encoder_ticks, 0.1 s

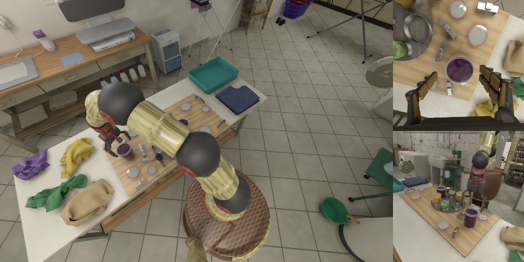R joints -25 35 26 76 0 42 2, 630 274 152, 0 0 -100, -39 92 0, 110. Torso joints 327. Camera 34 154 1003, 42 -31 -85, -59 -80 1
1768,2449,2344,2918,2046,2528,2072,110,327

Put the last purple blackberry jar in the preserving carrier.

1768,2451,2343,2916,2046,2528,2071,110,327
